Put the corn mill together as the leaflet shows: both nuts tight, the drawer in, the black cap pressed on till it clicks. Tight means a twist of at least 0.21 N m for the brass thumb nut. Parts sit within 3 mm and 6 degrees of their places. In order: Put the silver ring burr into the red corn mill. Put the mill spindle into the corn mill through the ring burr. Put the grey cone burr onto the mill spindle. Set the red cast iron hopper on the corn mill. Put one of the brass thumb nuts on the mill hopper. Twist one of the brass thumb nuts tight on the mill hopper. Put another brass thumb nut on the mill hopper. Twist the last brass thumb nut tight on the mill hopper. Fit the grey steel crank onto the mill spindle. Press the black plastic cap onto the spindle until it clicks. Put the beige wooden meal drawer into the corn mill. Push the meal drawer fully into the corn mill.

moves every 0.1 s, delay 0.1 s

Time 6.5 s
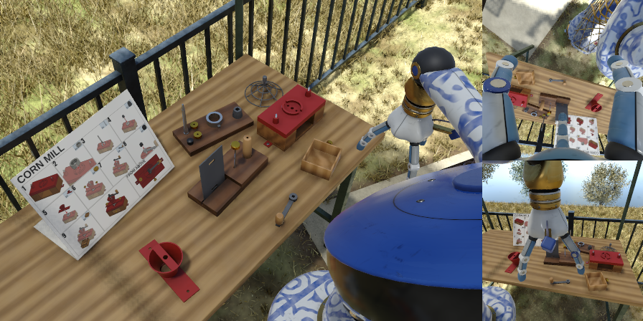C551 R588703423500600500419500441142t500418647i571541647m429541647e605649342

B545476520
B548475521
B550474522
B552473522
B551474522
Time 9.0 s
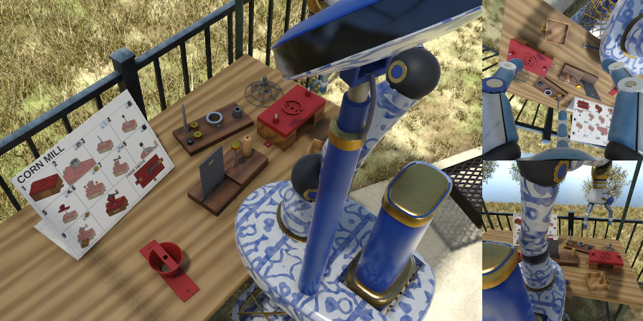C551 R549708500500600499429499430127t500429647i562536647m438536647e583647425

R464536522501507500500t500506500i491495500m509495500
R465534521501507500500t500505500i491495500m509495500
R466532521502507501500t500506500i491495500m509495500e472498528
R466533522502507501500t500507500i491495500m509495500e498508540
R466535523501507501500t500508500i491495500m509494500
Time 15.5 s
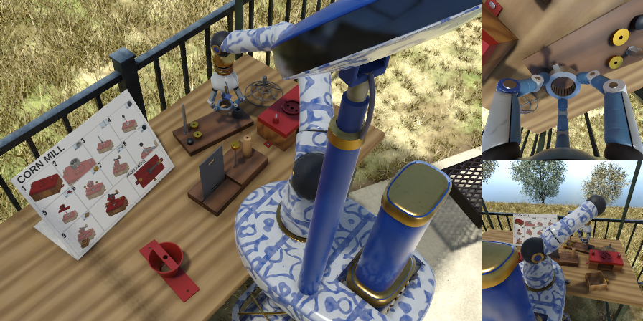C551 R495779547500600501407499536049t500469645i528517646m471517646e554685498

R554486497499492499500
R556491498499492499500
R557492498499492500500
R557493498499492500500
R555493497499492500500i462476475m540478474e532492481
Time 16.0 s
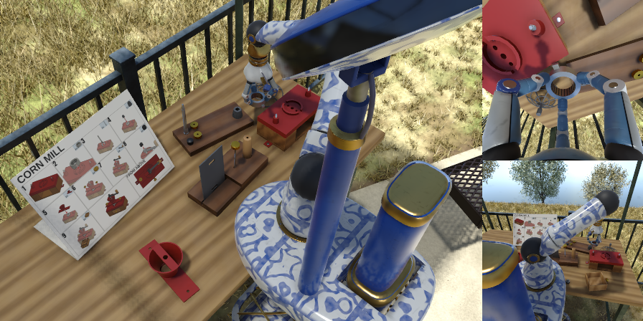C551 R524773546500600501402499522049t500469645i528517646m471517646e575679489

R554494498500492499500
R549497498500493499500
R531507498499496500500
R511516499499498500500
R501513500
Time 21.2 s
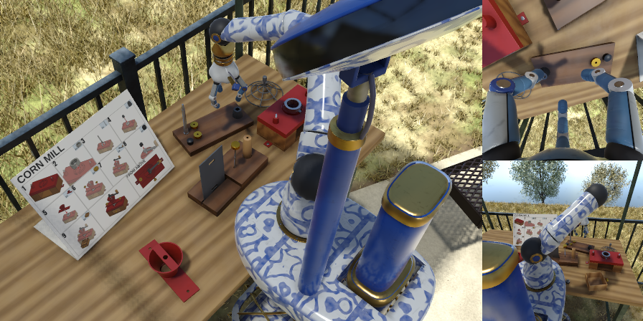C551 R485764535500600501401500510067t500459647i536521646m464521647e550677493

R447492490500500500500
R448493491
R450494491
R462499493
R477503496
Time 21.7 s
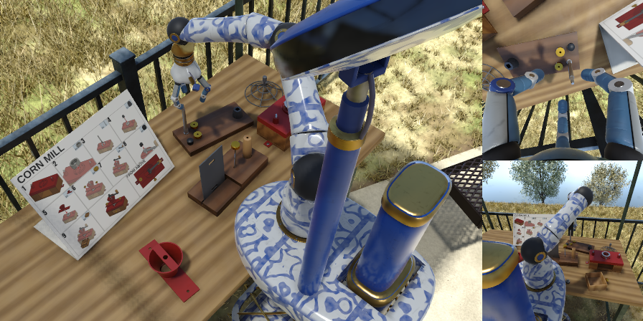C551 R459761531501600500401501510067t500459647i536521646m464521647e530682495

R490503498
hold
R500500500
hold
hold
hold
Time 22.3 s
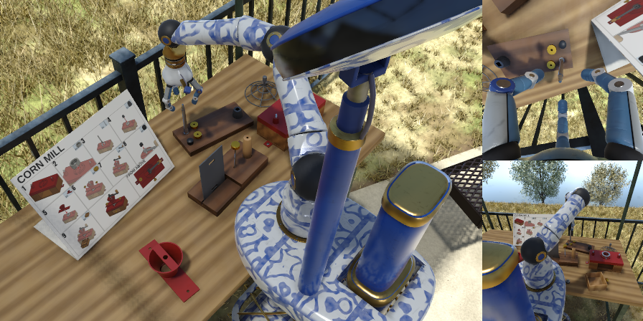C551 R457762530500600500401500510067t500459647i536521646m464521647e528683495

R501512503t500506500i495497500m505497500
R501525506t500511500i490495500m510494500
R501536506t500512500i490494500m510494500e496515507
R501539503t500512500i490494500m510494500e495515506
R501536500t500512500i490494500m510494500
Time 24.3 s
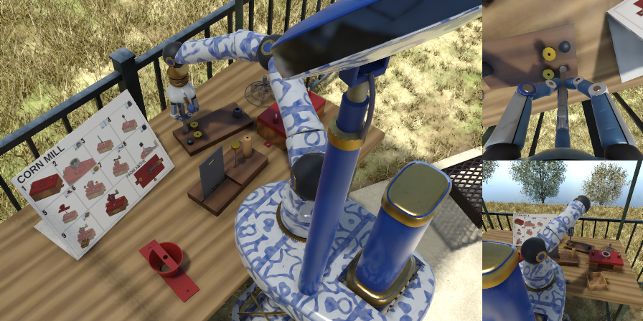C551 R457780533500600500400500510006t500490646i510506645m490506646e526692499

R514477502500499500500t500513493
R528476504500498500500m517490489
R541479506500498500500
R548484508500497500500
R553486509499496500500i484491490
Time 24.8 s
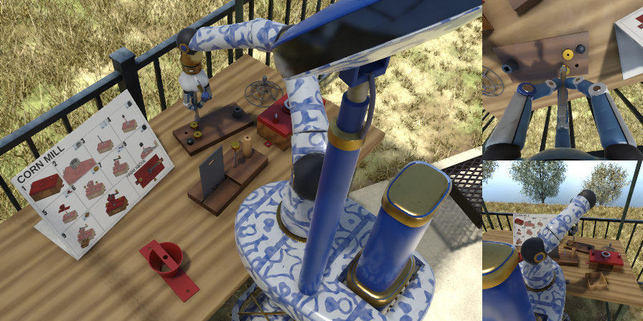C551 R473769535500600501400500506006t500490646i510506645m490506646e541682497

R553486509499496500500m516491489
R553486508499497499500
R553487508500497499500t500512493m516491490
R553487508500496499500
R554486508499496499500e533489485
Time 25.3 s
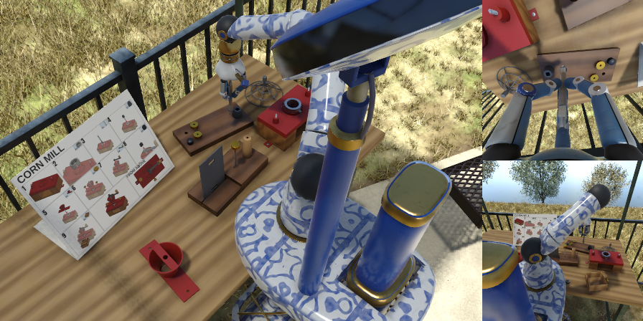C551 R502762539500600501400500499006t500490646i510506646m490506646e562675490

R552486508499496500500e530490484
R552487509500497500500
R553486508500497499500
R552486508499496499500
R553487508499496500500
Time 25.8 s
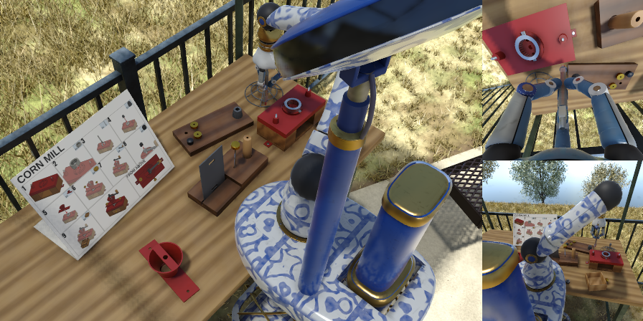C551 R530755543500600501400500492006t500490646i510506646m490506646e579671481

R550490508500497500500
R540503506500498499500t500513493m517491489
R525518504500498499500
R512524503
R504521501
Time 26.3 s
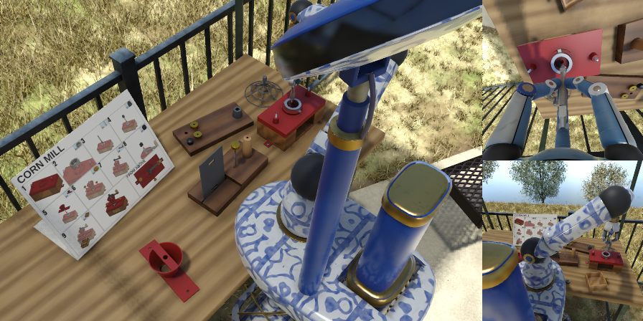C551 R547757545500600501401500488006t500490646i510506646m490506646e587674478

R500512499
R500504499
hold
hold
hold
R500502500500498500500
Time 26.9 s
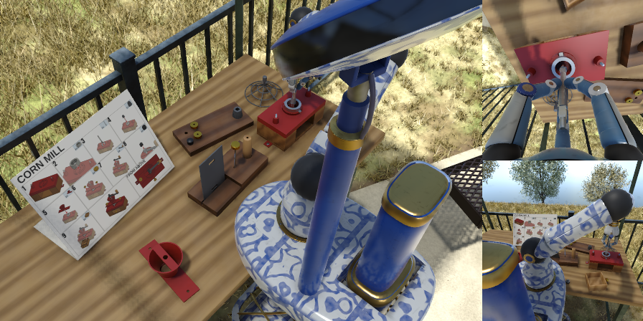C551 R548762545500600501401500488006t500490646i510506646m490506646e588676479

R500504500500497500500
R499505500500498500500
R499505500500499500500
R500505500
R500505500
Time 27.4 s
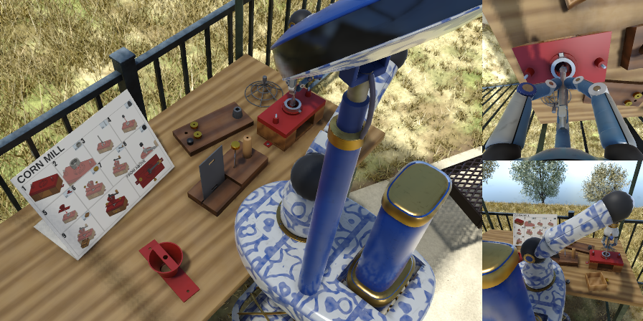C551 R548764545500600501401500485006t500490646i510506646m490506646e588677480

R500505500
R500505500
R500504500
R500504499
R500505499
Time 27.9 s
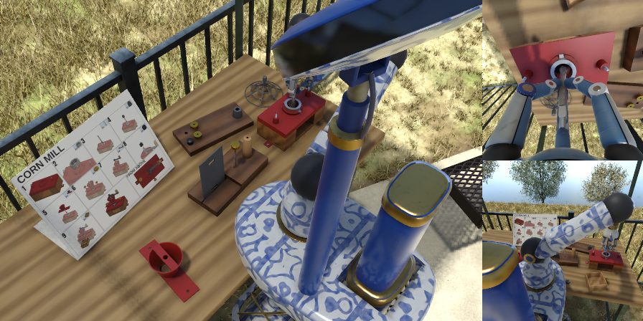C551 R548767545500600501401500485006t500490646i510506646m490506646e589678481

R500505500
R500503500
R500499500
hold
hold
hold
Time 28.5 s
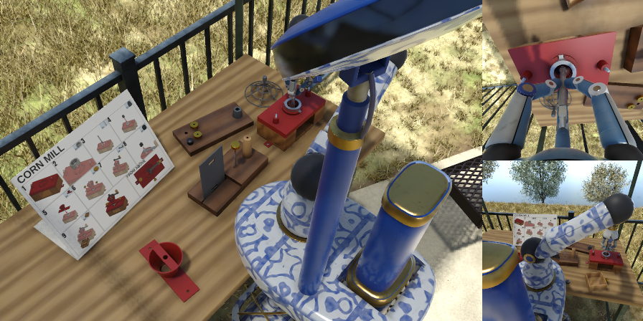C551 R548768545500600501401500485006t500490646i510506646m491506646e589679481

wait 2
R500501500t500508496i490495494m510494494
Rt500501499i498499499m502499499
Rt500499500i501500500m499500500
R500499500t500498500i501501500m499501500
R500492500t500498500i502501500m499501500
R500483500t500498500i502501500m498501500
R500471500t500493500i506504500m494504500
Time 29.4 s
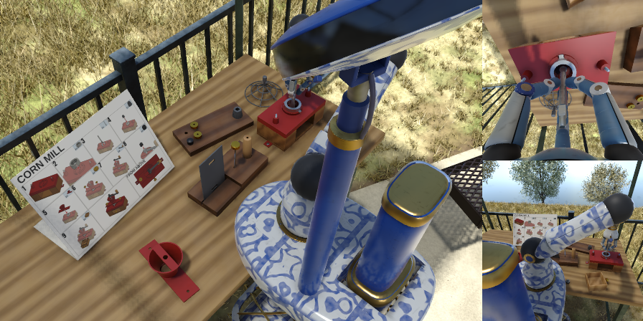C551 R548767546500600501401500485011t500487646i512507646m488507646e589678481

R499460500t500487500i511506500m489506500
R496453500500499500500t500484500i514508500m486508500
R489453502500498500500t500488501i511506501
R474468504499494500500
R458488507499491500500
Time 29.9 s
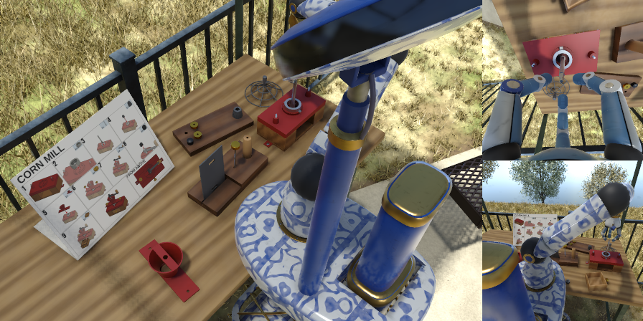C551 R546746546500600502401500484042t500471646i525515646m475514646e586671476

R451505508500490500500t500499500
R450515507500490500500
R452522507500490500500
R453526507500490500500
R457531506500491500500
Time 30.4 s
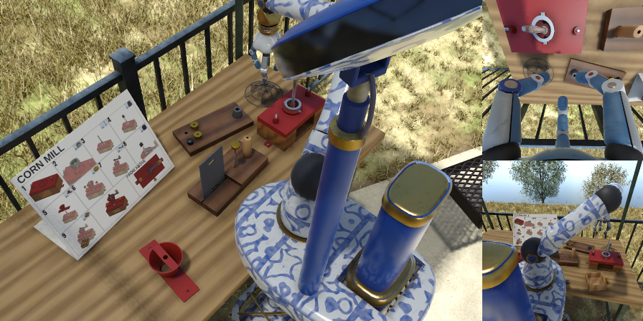C551 R522749550500600500406500467047t500468647i527516647m473516646e572676488

R462536505501492500500
R470542505501493500500
R477547504501494500500
R485549503
R491549501501498501500
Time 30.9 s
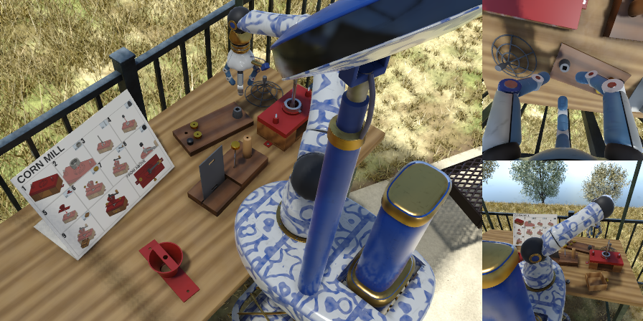C551 R502772553501600500412501453047t500468647i527516647m473516646e559692500

R497538500
R500526500
R500514499500500500500
hold
hold
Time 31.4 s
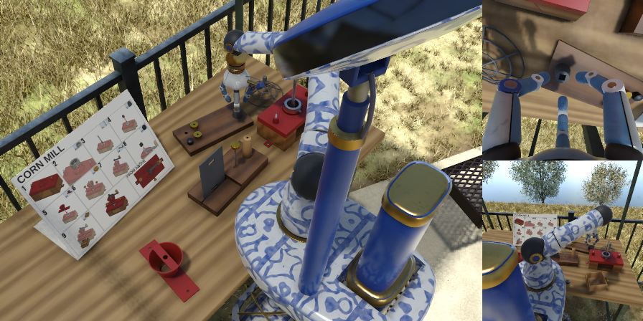C551 R501787553500600500412500452047t500468647i527516647m473516646e558698503

R501499500
hold
hold
R500506501t500505500i495497500m503498501e498500500
R501511501
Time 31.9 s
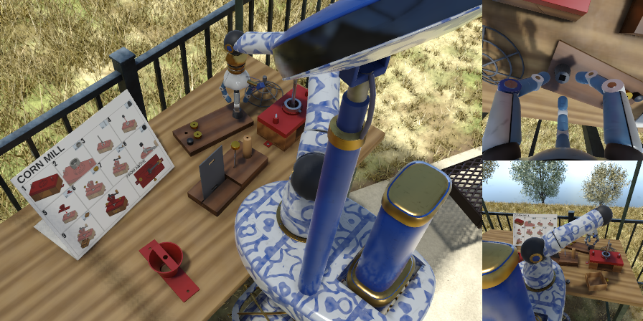C551 R501788553500600500412500452046t500469647i527516647m473516646e557698503

R501514501t500505500i495497500m504498500
R501514500t500505500i495497500m505497500
R500510500t500505500i495497500m505497500
R500505500t500505500i495497500m504497500
R500503500t500505500i495497500m505497500
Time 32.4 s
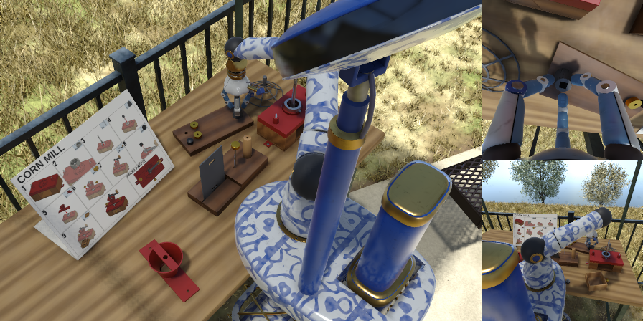C551 R501794554500600500412500452029t500478647i519511647m480512647e557701504

Rt500505500i499499500m505497500
Rt500505500m505497500
Rt500503499i494497498m504498498
Rt500509495i486492493m512493493
Rt500515492i479488488m518489489
Rt500512494i483490491m515491492
hold
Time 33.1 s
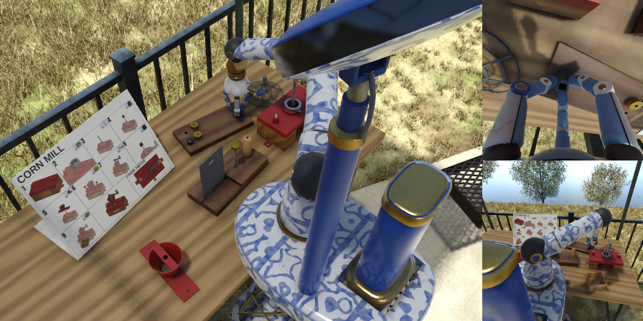C551 R501794554500600500412500452022t500482646i516509646m483509646e557702504

Rm515492492
R500498500
R500493500
R501485500
R501472500500501500500
R502460500
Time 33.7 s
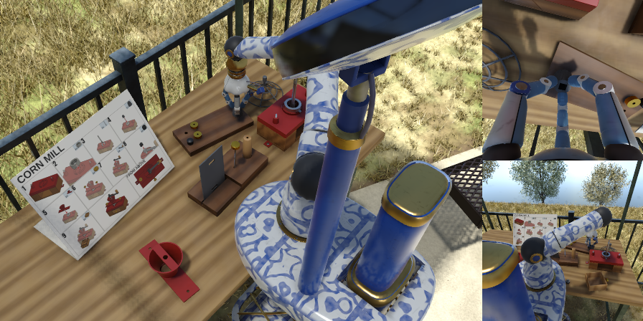C551 R501790554500600500412500452022t500482646i516509647m483509646e558698503

R506452499500503500500t500513494i482490490m517491491
R512449498500506500500t500515493i480489489m519490489
R519449497500509500500t500517492i478487487m521489488
R526451496499511500500m521489487
R533455495499514500500t500516492
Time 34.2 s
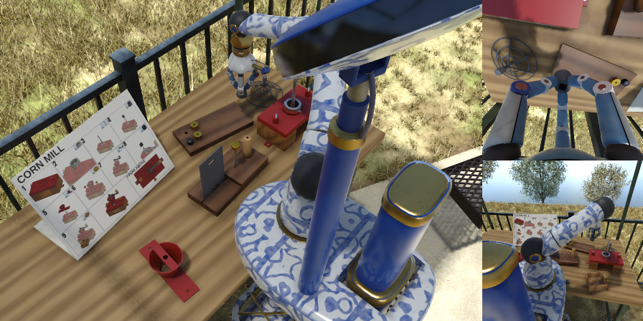C551 R506767553500600501409500460021t500482646i516509646m483509646e562686497

R537460494500517500500
R542465494500519500500
R545469493499520501500
R548470493499521501500
R548472492499521500500e517480473
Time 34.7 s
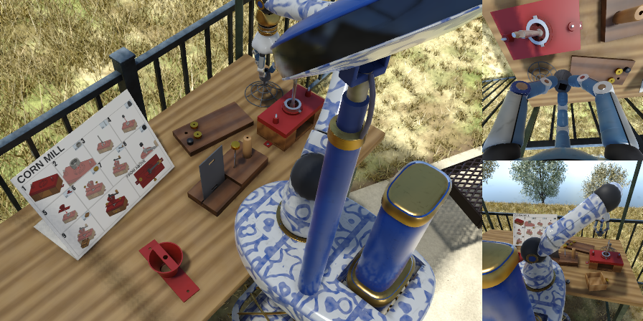C551 R526746549499600501401500489021t500482646i516509646m483509646e574673485

R546479493499520500500
R542487494499519500500
R526502496499512500500
R510514498
R501513500
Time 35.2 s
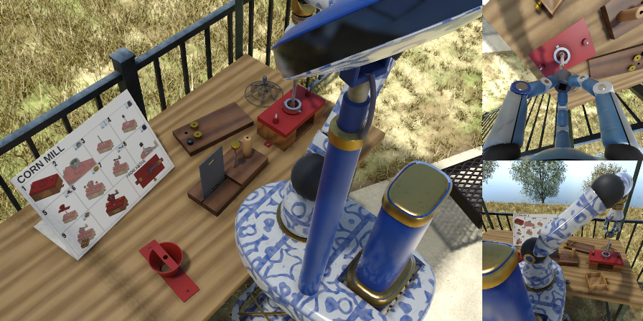C551 R548738546499600500403499522021t500482646i516509646m483509646e583666473

hold
hold
hold
R499505500499499498500
R499510499499498497500
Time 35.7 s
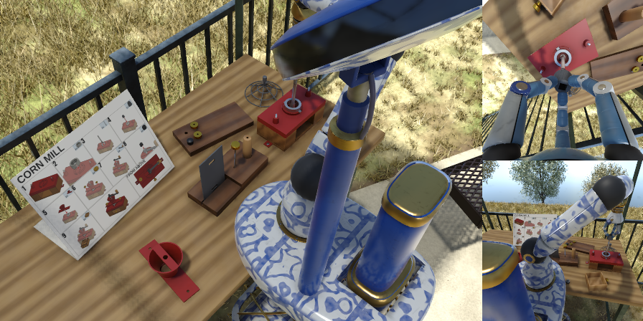C551 R548742546499600500403499523021t500482646i516509646m483509646e583668475

R499512500499498498500
R500512500
R500512500
R500512500
R500512499500499500500
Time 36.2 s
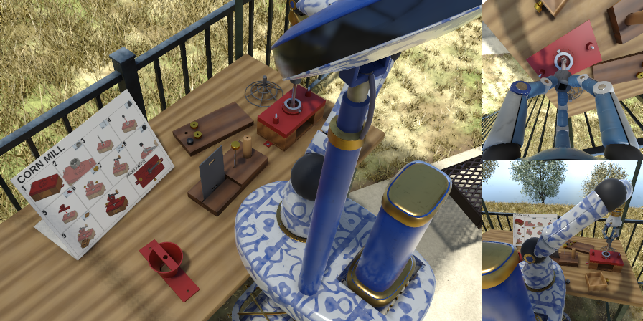C551 R548749546502600498402502520021t500482646i516509646m483509646e583670477

R500512499500496500500
R500514500500489501500
R500517500500482501500
R500520500500477500500
R499521500500474500500
